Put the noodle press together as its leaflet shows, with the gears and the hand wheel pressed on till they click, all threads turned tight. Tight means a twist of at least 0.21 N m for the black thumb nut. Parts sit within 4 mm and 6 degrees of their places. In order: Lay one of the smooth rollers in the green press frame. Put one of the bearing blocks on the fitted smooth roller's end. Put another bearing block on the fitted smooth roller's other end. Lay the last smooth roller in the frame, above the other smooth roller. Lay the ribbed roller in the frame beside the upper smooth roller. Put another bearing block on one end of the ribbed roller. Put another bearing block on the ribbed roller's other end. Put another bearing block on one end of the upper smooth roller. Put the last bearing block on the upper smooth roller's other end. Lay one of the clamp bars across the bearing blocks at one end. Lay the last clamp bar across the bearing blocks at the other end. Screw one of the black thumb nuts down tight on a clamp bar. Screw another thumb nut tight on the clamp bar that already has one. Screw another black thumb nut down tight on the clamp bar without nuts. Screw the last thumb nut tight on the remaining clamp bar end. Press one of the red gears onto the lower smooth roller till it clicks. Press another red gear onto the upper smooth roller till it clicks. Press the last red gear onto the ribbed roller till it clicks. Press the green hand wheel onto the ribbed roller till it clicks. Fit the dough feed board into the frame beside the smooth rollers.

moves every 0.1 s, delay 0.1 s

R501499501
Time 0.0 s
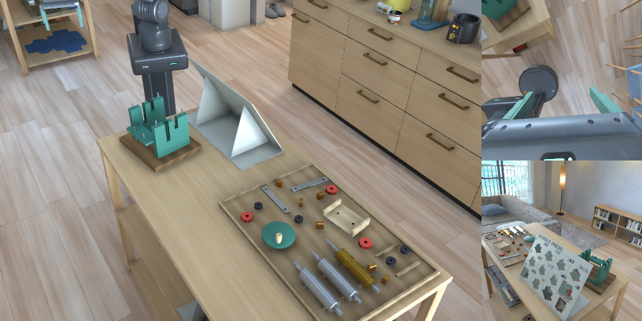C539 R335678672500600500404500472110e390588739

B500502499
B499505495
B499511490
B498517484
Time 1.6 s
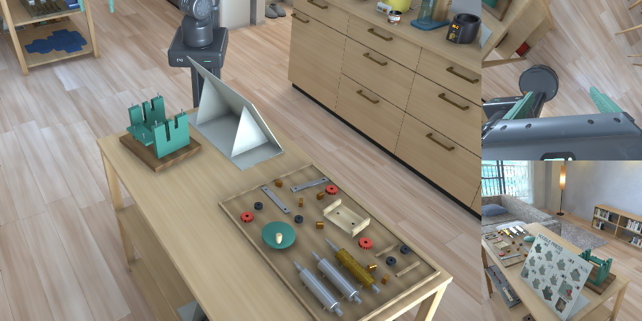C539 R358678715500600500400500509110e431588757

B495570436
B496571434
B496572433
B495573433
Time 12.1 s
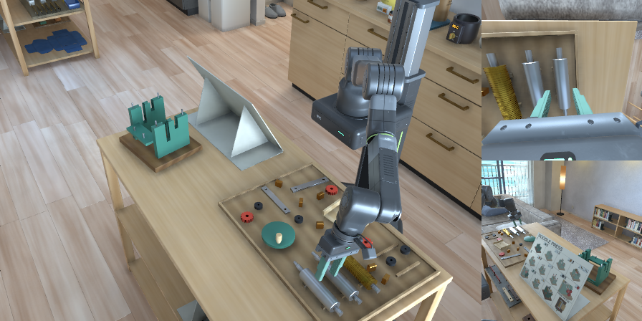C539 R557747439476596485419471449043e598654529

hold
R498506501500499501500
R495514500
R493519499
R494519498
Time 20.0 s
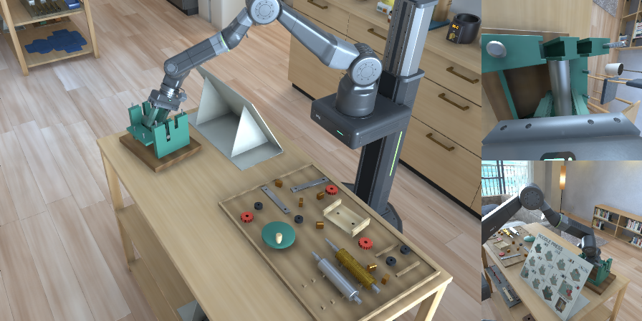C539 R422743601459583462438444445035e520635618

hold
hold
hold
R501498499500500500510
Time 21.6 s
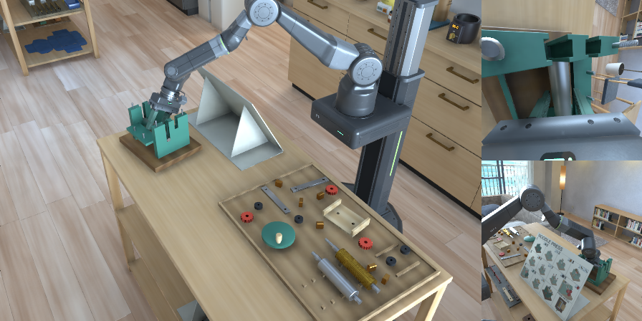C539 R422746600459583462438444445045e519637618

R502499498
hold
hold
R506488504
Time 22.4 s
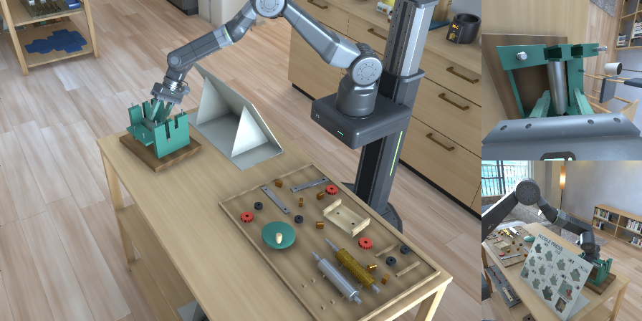C539 R425734602458583462438444446045e523630619

R511451489502498498500
R520458477505497495500
R530467467508496492482
R539477459509494491500
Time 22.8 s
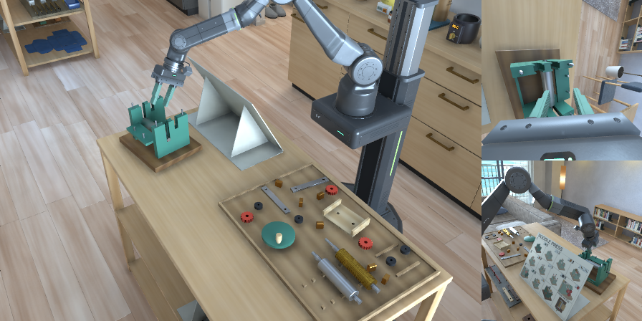C539 R432715596464587465437450440045e533619617

R544484457510493490500
R548490458510494491500
R552495460509494492500
R556498465508495493500
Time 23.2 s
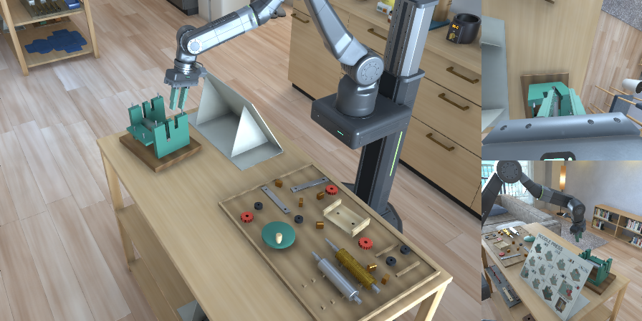C539 R451709578479595476437468429027e543611606

R558500468508495494500
R559502471507495494500
R560504473506496495500
R561506476505496495500
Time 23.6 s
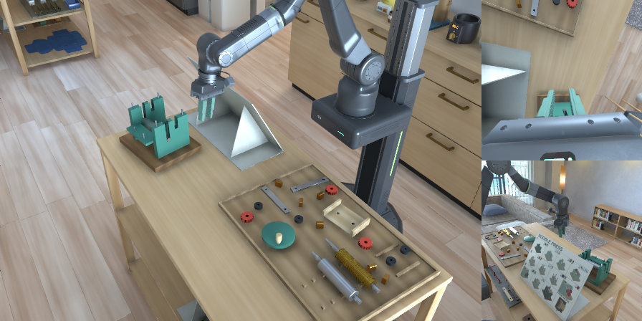C539 R476710564489598486441482422027e556604599

R561507478505496496500
R561508479505497496500
R561509480504497497500
R560512482503497497500
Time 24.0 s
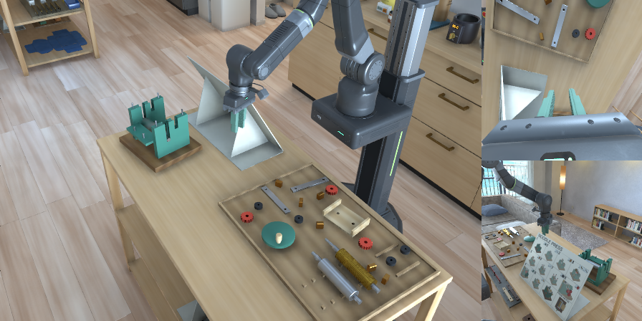C539 R503713554495600493444492418027e569599594

R557517484503497497500
R550526486503497497500
R542534488503498498500
R531542492502499498500
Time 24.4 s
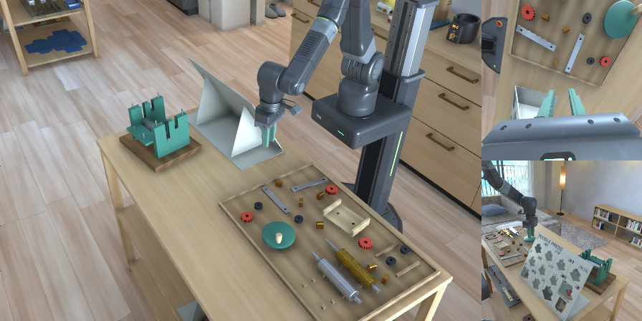C539 R526723547498600498448498415027e578598589

R521545495
R512540497500499499500
R506532499
R502522500
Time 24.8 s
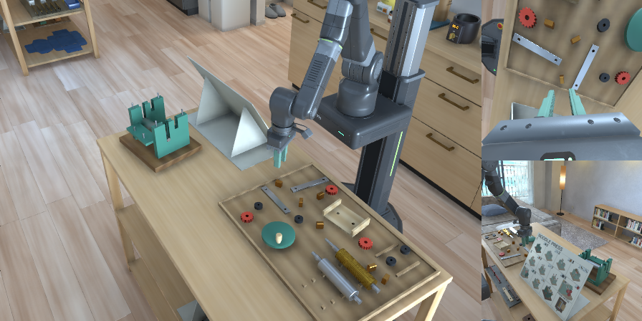C539 R534741545500600500449500414027e576605578

R501514501
hold
hold
R500499501
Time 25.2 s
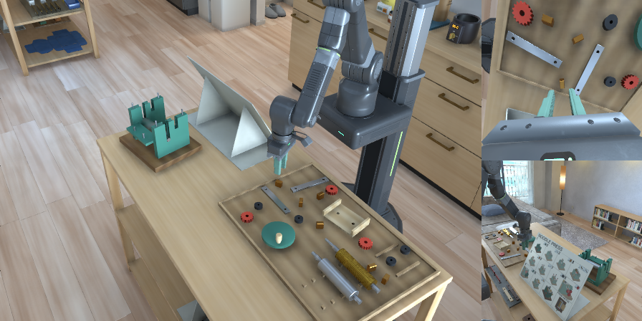C539 R534746545500600500449500414027e573608573

hold
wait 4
R500499502
hold
R500500502
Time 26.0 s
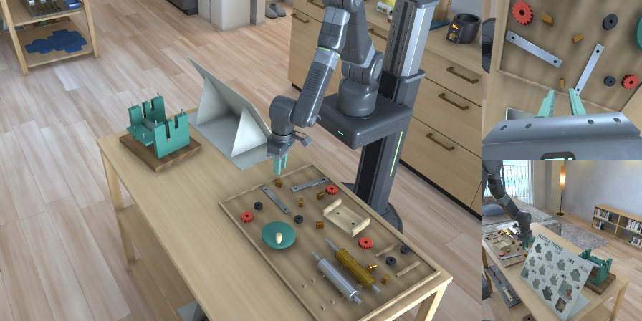C539 R534746545500600500449500414027e573608573

hold
hold
hold
R501510500
R501521500
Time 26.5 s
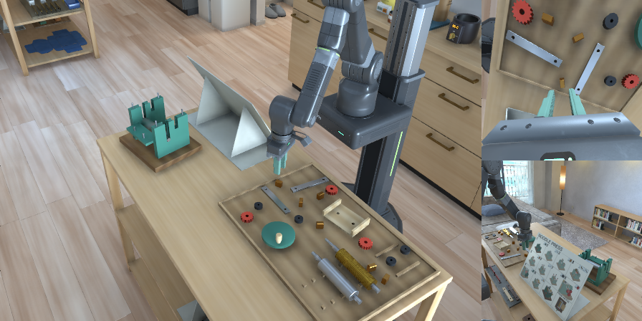C539 R534747545500600500449500414027e573608573

R500526500
R500524501
R500519501
R500512501
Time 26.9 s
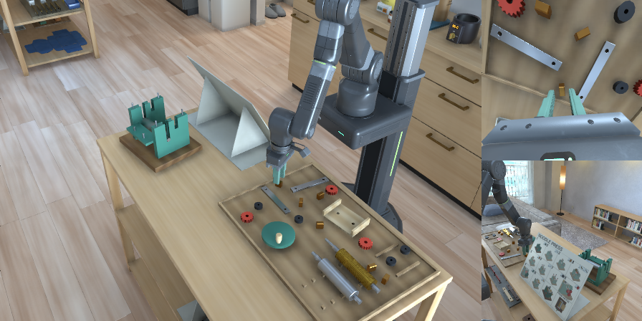C539 R534758545500600500449500414027e568615567

R501505501
R501501501
hold
R500499501500500500472
hold
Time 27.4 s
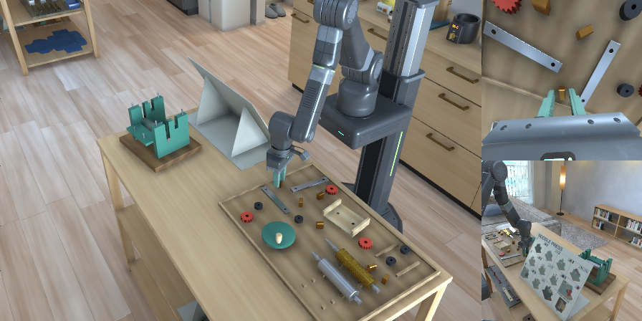C539 R534760545500600500449500414027e567617565

hold
hold
hold
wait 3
R497489500500501500500
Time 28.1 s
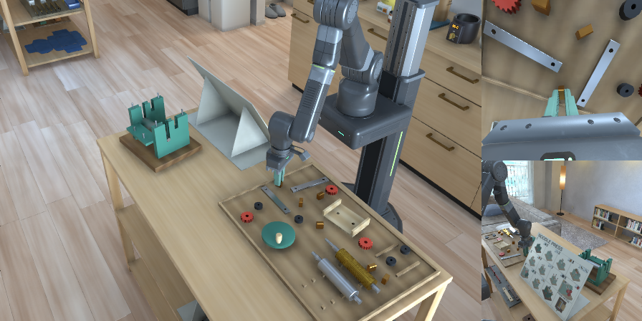C539 R534760545500600500449500414011e567617565

R491478499500503500500
R476472497499508500500
R461472494500514500500
R450474492500517500500
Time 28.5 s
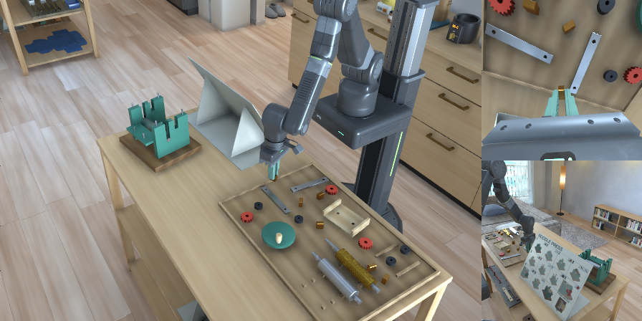C539 R527751544500600500441500419011e567614570

R446476491500518501500
R444478493500519501500
R443478496500521500500
R442478500500523500500
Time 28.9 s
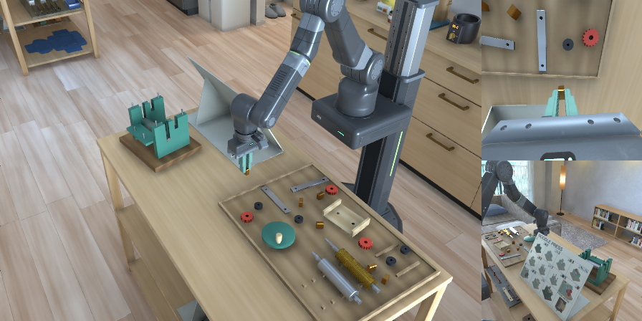C539 R503741540500600500421500439011e559616574

R442478505500525501500
R443478512500527501500
R445478518500528500500
R448480525499529500500
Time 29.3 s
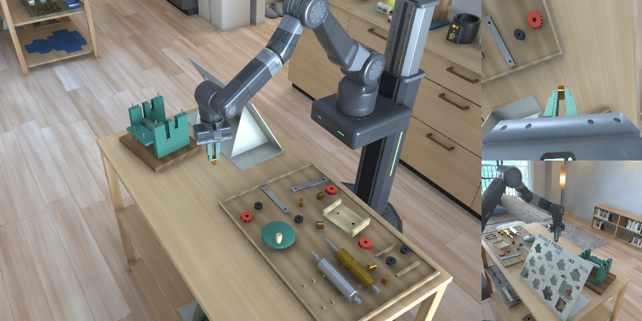C539 R477732543500600500403500474011e548622577

R452481531500530501500
R456482537500530501500
R460482541500531501500
R464484546500531500500
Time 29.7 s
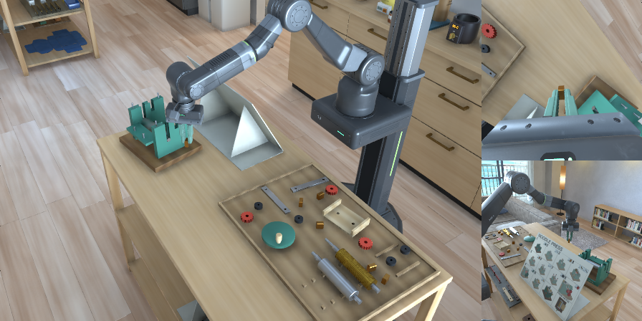C539 R456724557500600500402500519011e537627584

R467486548500530500500
R469489548500529500500
R472492545500527500500
R479496536500522501500
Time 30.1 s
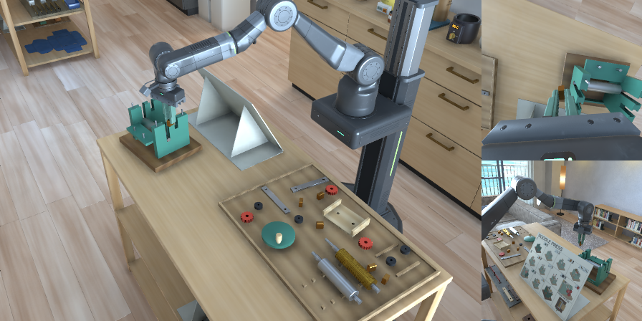C539 R441718577500600500420500561011e529631594

R486502525501515501500
R493506513501508500500
R498508504500503500500
R501505500
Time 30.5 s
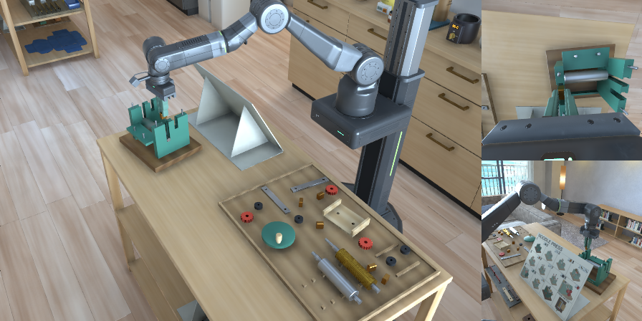C539 R435720587500600500434500575011e524635600

hold
hold
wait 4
R502499499
hold
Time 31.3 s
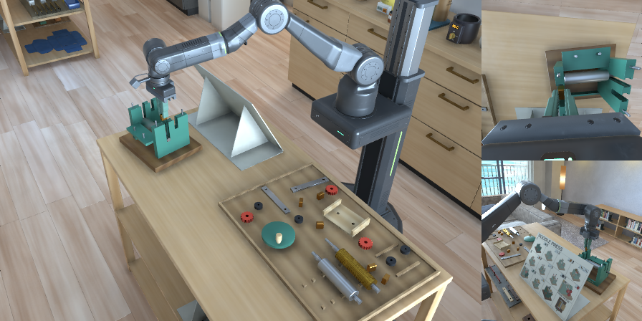C539 R436721587500600500434500575011e524635600

hold
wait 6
R502500500
R503502500
R503503500500499499500
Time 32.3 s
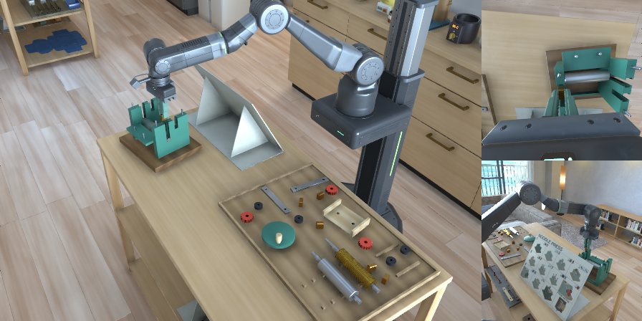C539 R436721586500600500434500575011e524635600

R502504500
R502505501
R502504501
R501504500
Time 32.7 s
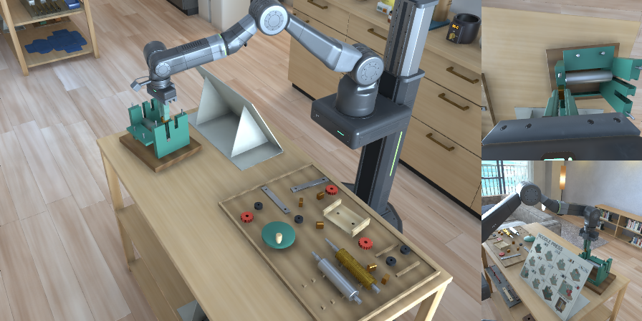C539 R436724587501600500433501575011e523636599

R501505500
R501505500
R502503500
R502501500
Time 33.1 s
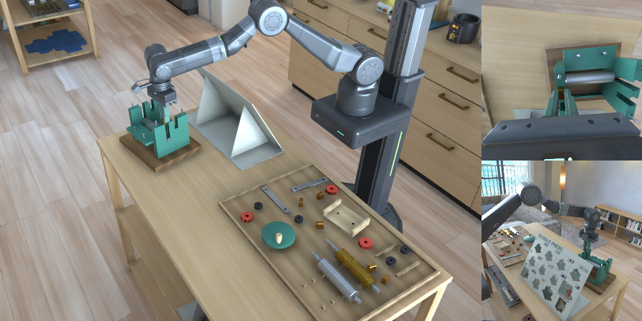C539 R436726587501600500433501575011e523637599

hold
hold
R501499500500500500510
hold
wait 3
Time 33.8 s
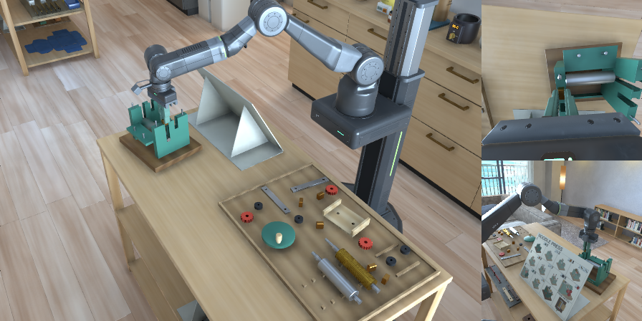C539 R436726587501600500433501575014e523637599

hold
hold
hold
R504489498500502500500
R509480493500505500500
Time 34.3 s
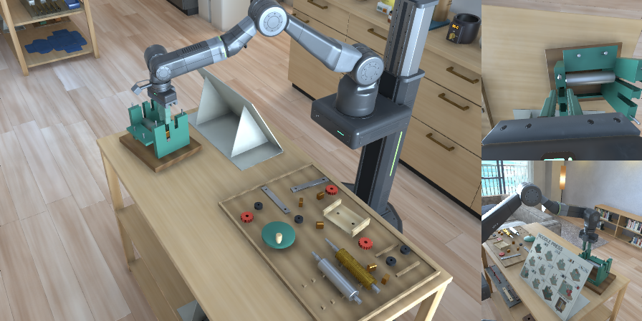C539 R436726587501600500433501575021e523637599

R522482480500514499500
R534493467501524498507
R541504460502529497500
R544511458502530497500
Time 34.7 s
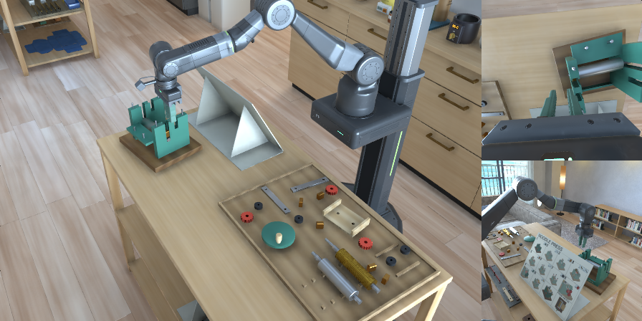C539 R445721579502600500450501587021e529630596

R545515458501531497500
R546516459500532497500
R547517461499531496500
R547516463498531496500
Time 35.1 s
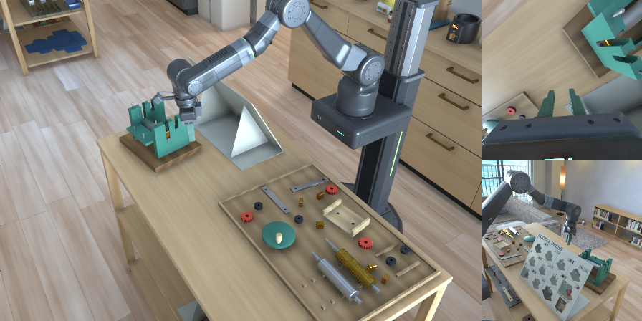C539 R464727560507600500495500600028e538625587

R548515466498532496500
R549514468498532495500
R550513470497531495500
R550512472496531495500
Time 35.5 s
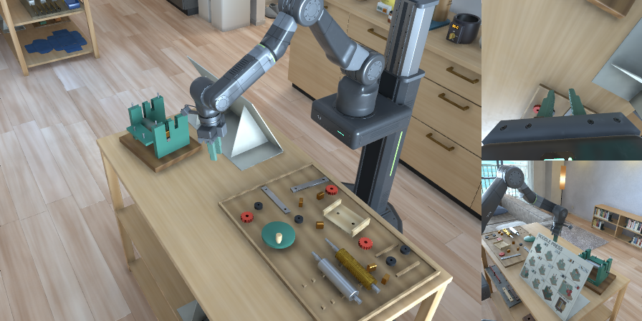C539 R482734547511599494536501593028e546621580

R551511476496531495500
R552510479495531495500
R553509483495531495500
R554508487494531496500
